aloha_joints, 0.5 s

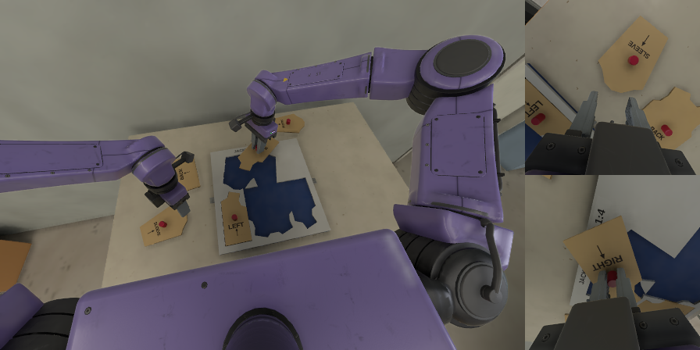R joints 115 27 57 97 97 75 -85, 489 -69 76, -7 12 -99, -85 -52 -1, 16. L joints 138 45 38 136 87 80 -1, 324 197 76, -12 12 -99, 74 67 -1, 46. Torso joints 747. Base. Head -11 62. Camera 114 -12 584, 46 -9 -88, -19 -98 0
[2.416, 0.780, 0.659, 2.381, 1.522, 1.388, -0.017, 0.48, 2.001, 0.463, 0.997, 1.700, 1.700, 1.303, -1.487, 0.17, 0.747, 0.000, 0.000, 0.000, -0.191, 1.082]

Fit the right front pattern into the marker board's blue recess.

[2.568, 0.901, 0.377, 2.460, 1.389, 1.441, -0.165, 0.48, 2.149, 0.731, 0.901, 2.140, 1.593, 1.313, -1.800, 0.00, 0.748, 0.000, 0.000, 0.000, -0.191, 1.082]
